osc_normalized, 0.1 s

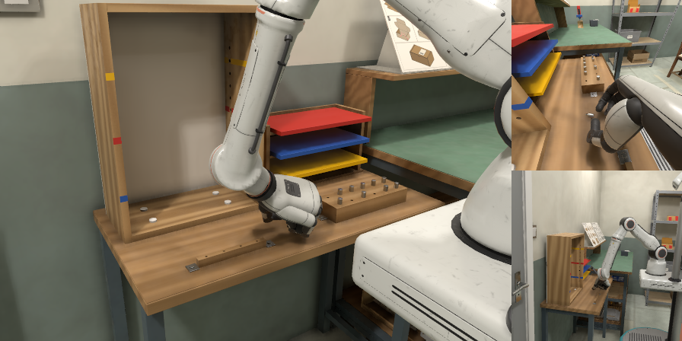R 555 20 21, 51 -24 -82, -42 -91 0, 8, tips 24 45 154, 25 88 156, 9 62 105, -14 57 94, -31 55 85. Base. Camera -181 561 480, 80 -49 -35, -52 -85 0

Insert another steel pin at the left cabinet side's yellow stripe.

[0.015, -0.029, -0.011, 0.000, 0.000, 0.007, 0.88, 0.000, 0.000, 0.000, 0.000, 0.000, 0.000, 0.000, 0.000, 0.000, 0.000, 0.000, 0.000, 0.000, 0.000, 0.000, 0.000, 0.000, 0.000]
